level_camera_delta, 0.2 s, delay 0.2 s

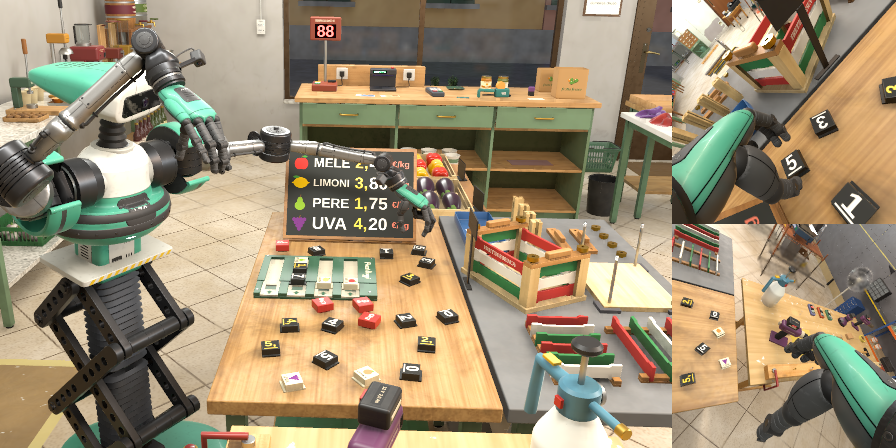R -241 313 1175, 0 100 0, 82 0 -58, 96, tips 15 -12 123, 21 106 124, 4 106 125, -13 107 122, -28 104 102. L 242 694 1832, 0 100 -2, -95 1 32, 50, tips 15 -14 124, 24 -79 125, 6 -79 125, -10 -40 66, -21 -39 60. Base. Camera 775, 1 35 94, 100 -2 0

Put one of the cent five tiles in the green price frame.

R500500500500500500500 L519512512501491499501t500500500i500500500m500499500r500500500l500500500
